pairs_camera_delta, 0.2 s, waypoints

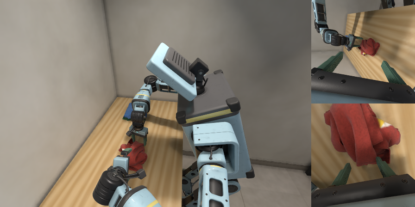R -107 253 1076, 0 85 53, -92 -21 33, 72. L -116 256 681, 10 6 99, -8 100 -5, 110. Base. Camera 1650, 1 -84 -54

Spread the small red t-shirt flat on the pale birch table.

R: position x=+0 y=+5 z=+2 | L: position x=+0 y=+0 z=+0 | base forward=+0 left=+0 turn_left=+0.0
